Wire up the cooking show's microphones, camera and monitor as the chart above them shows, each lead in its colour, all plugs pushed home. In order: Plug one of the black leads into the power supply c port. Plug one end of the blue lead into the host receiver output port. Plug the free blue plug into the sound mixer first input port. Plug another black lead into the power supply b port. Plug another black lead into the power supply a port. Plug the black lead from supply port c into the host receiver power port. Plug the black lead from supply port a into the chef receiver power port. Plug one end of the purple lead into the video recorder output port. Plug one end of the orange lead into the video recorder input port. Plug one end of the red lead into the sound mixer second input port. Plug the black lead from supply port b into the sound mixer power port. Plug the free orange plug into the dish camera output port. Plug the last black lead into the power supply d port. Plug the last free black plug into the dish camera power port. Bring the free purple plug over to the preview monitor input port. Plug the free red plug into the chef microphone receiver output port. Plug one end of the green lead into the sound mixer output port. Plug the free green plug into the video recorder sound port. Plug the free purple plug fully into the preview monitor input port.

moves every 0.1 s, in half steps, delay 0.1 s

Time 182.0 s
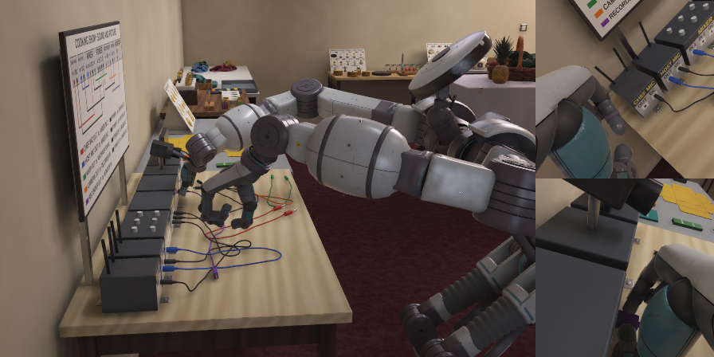C517 R425669734468595503501497600006t523539633i527573636m509556578e538585756 L481618531500600500596500471005t524460633i526423635m509446592e608581475

R507500500
hold
R504500499
hold
hold
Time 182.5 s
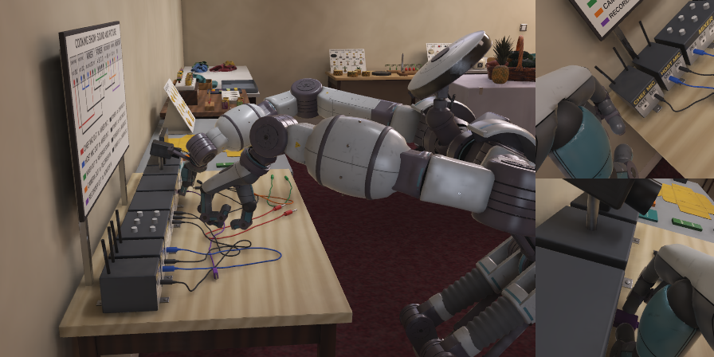C517 R425668734468595503501497600006t525538633i527573636m509556578e538585757 L480619531500600500596500471005t524460633i526423635m509446592e608581475

hold
Rt503514494i503486492
Rt501504498i501496498
Rt500499500i500501500
hold
Rt500499500
Rt500499500i500501500
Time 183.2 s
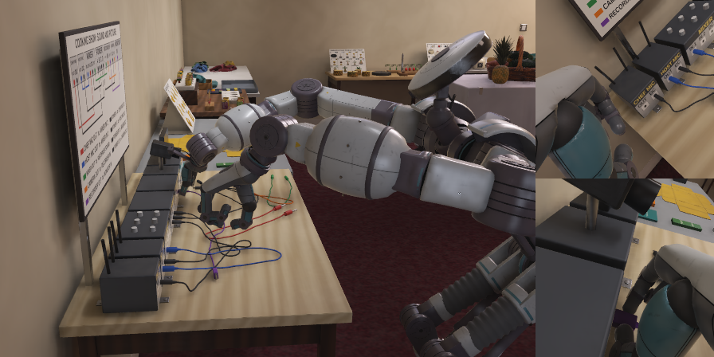C517 R425668734469595503501497600008t526537633i527574636m509556578e538585757 L480618531500600500596500471005t524460633i526423635m509446592e608581475

Rt500496499i500503499
Rt499495500i499508499m500499505
Rt499497500i499506499m500498509
Rt499500501m500498509
Rt499503500m500499509
